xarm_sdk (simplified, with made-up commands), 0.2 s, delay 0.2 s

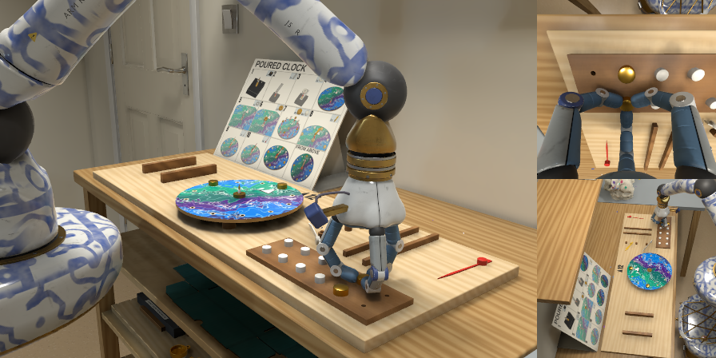R 426 -342 26, 0 0 -100, 50 87 0, 14, tips 0 -15 132, 14 8 132, -13 8 132. Base. Camera -52 -783 355, 57 78 -28, 81 -59 -1
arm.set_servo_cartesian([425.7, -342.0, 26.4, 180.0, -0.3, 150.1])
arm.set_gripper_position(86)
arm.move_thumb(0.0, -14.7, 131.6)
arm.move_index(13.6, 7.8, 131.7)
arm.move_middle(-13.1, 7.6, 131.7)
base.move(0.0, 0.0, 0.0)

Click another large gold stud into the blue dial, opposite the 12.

arm.set_servo_cartesian([424.2, -331.3, 52.0, 180.0, -0.3, 150.1])
arm.set_gripper_position(0)
arm.move_thumb(0.0, -0.1, 120.9)
arm.move_index(-6.7, -3.8, 114.1)
arm.move_middle(7.0, -4.1, 114.1)
base.move(0.0, 0.1, 0.0)
